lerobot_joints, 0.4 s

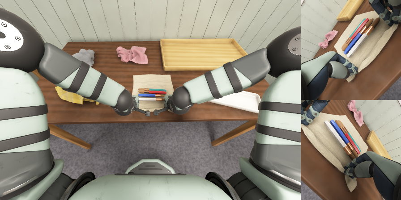R joints 130 14 49 132 54 24 16, 432 -88 13, 0 0 -100, 100 6 0, 0, tips 12 35 105, 19 43 106, 4 43 106, -10 38 103. L joints 138 5 41 132 42 22 21, 427 73 13, 0 -2 -100, -100 5 0, 0, tips 13 -36 105, 18 -41 105, 4 -42 106, -11 -38 102. Torso joints 602. Base. Head 0 55. Camera 124 0 524, 57 0 -82, 0 -100 0
{"right_j1.pos": 130.3, "right_j2.pos": 14.3, "right_j3.pos": 49.1, "right_j4.pos": 131.8, "right_j5.pos": 54.0, "right_j6.pos": 23.5, "right_j7.pos": 15.9, "right_grip.pos": 0, "right_thumb_x.pos": 12.0, "right_thumb_y.pos": 35.0, "right_thumb_z.pos": 105.4, "right_index_x.pos": 19.2, "right_index_y.pos": 42.5, "right_index_z.pos": 105.7, "right_middle_x.pos": 3.6, "right_middle_y.pos": 42.7, "right_middle_z.pos": 106.0, "right_ring_x.pos": -10.2, "right_ring_y.pos": 38.3, "right_ring_z.pos": 102.5, "left_j1.pos": 137.6, "left_j2.pos": 4.6, "left_j3.pos": 41.3, "left_j4.pos": 132.2, "left_j5.pos": 42.3, "left_j6.pos": 21.8, "left_j7.pos": 21.2, "left_grip.pos": 0, "left_thumb_x.pos": 13.1, "left_thumb_y.pos": -36.3, "left_thumb_z.pos": 104.6, "left_index_x.pos": 18.2, "left_index_y.pos": -41.1, "left_index_z.pos": 105.2, "left_middle_x.pos": 3.8, "left_middle_y.pos": -42.2, "left_middle_z.pos": 106.1, "left_ring_x.pos": -10.7, "left_ring_y.pos": -38.0, "left_ring_z.pos": 102.4, "t1.pos": 602.0, "forward.pos": 0.0, "left.pos": 0.0, "turn_left.pos": 0.0, "pan.pos": 0.0, "tilt.pos": 55.1}

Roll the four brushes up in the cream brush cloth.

{"right_j1.pos": 132.1, "right_j2.pos": 15.0, "right_j3.pos": 49.9, "right_j4.pos": 131.5, "right_j5.pos": 54.3, "right_j6.pos": 20.5, "right_j7.pos": 15.6, "right_grip.pos": 0, "right_thumb_x.pos": 16.8, "right_thumb_y.pos": 66.2, "right_thumb_z.pos": 88.8, "right_index_x.pos": 15.2, "right_index_y.pos": 24.5, "right_index_z.pos": 96.6, "right_middle_x.pos": 4.2, "right_middle_y.pos": 32.0, "right_middle_z.pos": 100.1, "right_ring_x.pos": -10.2, "right_ring_y.pos": 38.2, "right_ring_z.pos": 102.5, "left_j1.pos": 139.2, "left_j2.pos": 6.1, "left_j3.pos": 41.6, "left_j4.pos": 131.2, "left_j5.pos": 41.8, "left_j6.pos": 18.0, "left_j7.pos": 19.0, "left_grip.pos": 0, "left_thumb_x.pos": 16.3, "left_thumb_y.pos": -65.0, "left_thumb_z.pos": 88.7, "left_index_x.pos": 15.3, "left_index_y.pos": -23.1, "left_index_z.pos": 96.2, "left_middle_x.pos": 4.1, "left_middle_y.pos": -31.7, "left_middle_z.pos": 99.9, "left_ring_x.pos": -10.7, "left_ring_y.pos": -37.9, "left_ring_z.pos": 102.4, "t1.pos": 601.7, "forward.pos": 0.0, "left.pos": -0.1, "turn_left.pos": 0.0, "pan.pos": 0.0, "tilt.pos": 55.1}
